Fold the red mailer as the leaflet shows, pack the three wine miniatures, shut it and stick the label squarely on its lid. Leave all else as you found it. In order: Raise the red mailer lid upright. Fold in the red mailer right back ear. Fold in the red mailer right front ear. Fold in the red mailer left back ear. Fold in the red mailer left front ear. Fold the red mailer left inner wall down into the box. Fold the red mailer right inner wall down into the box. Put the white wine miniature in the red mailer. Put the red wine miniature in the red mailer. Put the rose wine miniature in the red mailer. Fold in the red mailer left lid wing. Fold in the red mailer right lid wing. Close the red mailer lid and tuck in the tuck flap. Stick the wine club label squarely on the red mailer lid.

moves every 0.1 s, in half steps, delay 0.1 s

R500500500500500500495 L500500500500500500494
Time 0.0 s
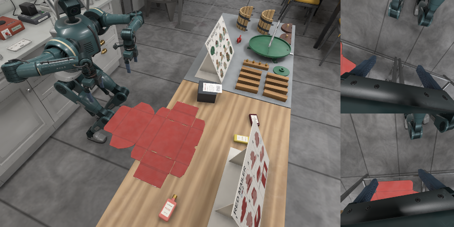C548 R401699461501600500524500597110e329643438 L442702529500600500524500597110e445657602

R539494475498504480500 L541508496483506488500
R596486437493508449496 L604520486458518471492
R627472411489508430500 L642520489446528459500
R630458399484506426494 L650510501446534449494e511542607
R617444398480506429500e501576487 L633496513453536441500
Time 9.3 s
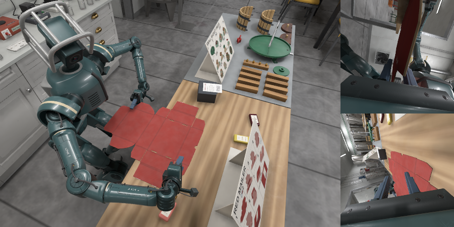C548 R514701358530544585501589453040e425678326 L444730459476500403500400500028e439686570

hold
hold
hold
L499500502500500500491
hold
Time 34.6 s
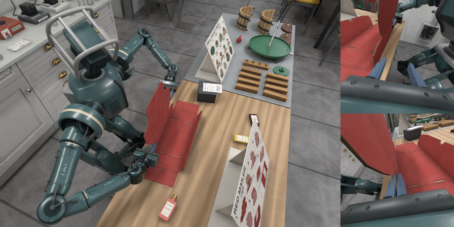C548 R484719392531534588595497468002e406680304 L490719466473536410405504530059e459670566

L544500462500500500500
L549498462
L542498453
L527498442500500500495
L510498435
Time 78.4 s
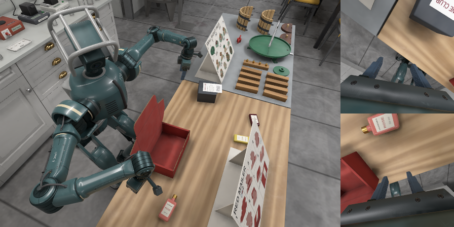C548 R470702333485598509445500417050e406662310 L520703507483598500501501400075e480664560

B499512427
B500513424
B500513421
B499513420
B499513420
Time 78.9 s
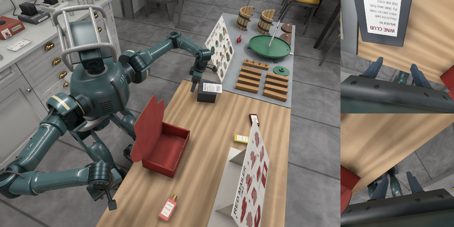C548 R439702327488598513424500435050e371662322 L536703480483598505473501404075e512664542

R500500500 B499513421
B500513424
B500512427
B499512432
B499511436
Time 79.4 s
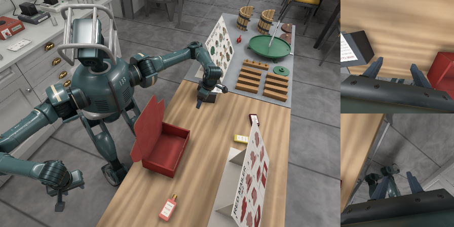C548 R405702330493598516408500461050e340662345 L544703447486598510446501416075e539664513

B499510442
B500508449
B500507456
B500506464
B499504473
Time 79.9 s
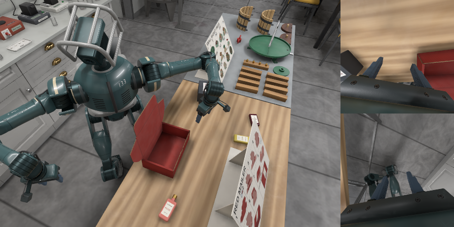C548 R383702338496598517402500481050e322662367 L543703423488598513429501429075e553664489

B499503482
B500502491
hold
hold
hold
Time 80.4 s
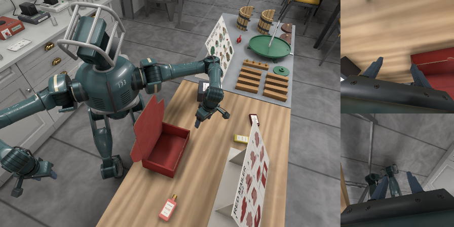C548 R377702341497598517401500487050e318662374 L542703416489598513425501434075e556664481

hold
L507502499500498500500
L542508494500486500500
L582516487500474500500
L598520483500470500500
